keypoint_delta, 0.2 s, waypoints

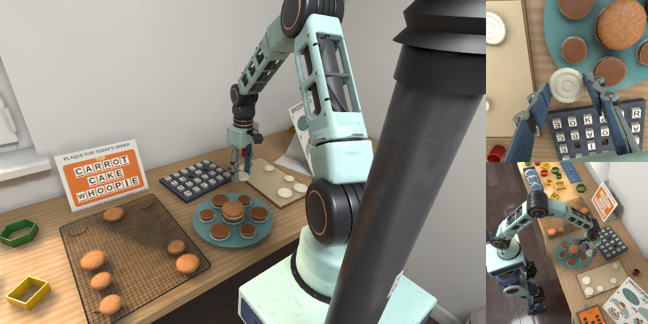R 11 535 845, 0 100 2, -64 1 -77, 54. Base. Camera 647, 2 50 86, 100 -3 0

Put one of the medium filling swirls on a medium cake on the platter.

R436513455500501491500499503 B500500500
